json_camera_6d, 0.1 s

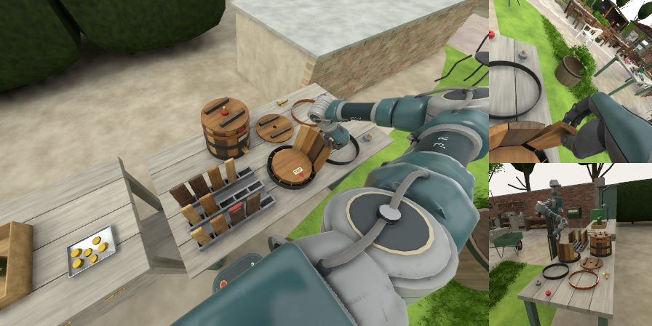R 372 -76 754, 3 52 85, 98 13 -12, 8, tips 15 33 124, 25 56 125, 6 57 126, -10 42 56, -22 41 51. Base. Head -31 58. Camera 836, 0 -53 -85
{"arm": {"position": [0.372, -0.076, 0.754], "rotation": [0.171, -0.842, 0.512, 0.985, 0.129, -0.117], "gripper": 0.008, "thumb": [0.015, 0.033, 0.124], "index": [0.025, 0.056, 0.125], "middle": [0.006, 0.057, 0.126], "ring": [-0.010, 0.042, 0.056], "little": [-0.022, 0.041, 0.051]}, "base": [0.000, 0.000, 0.000], "head": [-0.548, 1.008]}

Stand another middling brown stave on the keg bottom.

{"arm": {"position": [0.372, -0.076, 0.754], "rotation": [0.172, -0.843, 0.510, 0.985, 0.129, -0.118], "gripper": 0.000, "thumb": [0.018, 0.057, 0.114], "index": [0.022, 0.044, 0.121], "middle": [0.006, 0.046, 0.119], "ring": [-0.011, 0.042, 0.057], "little": [-0.021, 0.041, 0.051]}, "base": [0.000, 0.000, 0.000], "head": [-0.548, 1.008]}
